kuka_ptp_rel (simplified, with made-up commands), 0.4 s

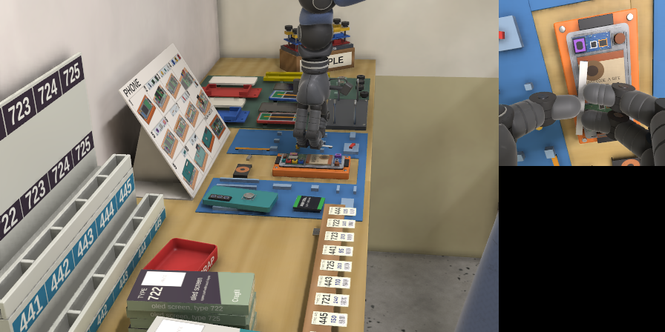R joints 116 45 -123 100 -73 15 31, 784 -348 50, 0 1 -100, -36 93 1, 1, tips 0 -13 159, 15 11 160, -15 11 160. Torso joints 548. Camera -144 774 657, 65 -64 -41, -71 -70 -4

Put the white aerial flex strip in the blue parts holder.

PTP_REL {A1 -2.79, A2 -7.25, A3 -1.16, A4 -15.12, A5 0.47, A6 4.37, A7 -12.75}
GRIP(0.0)
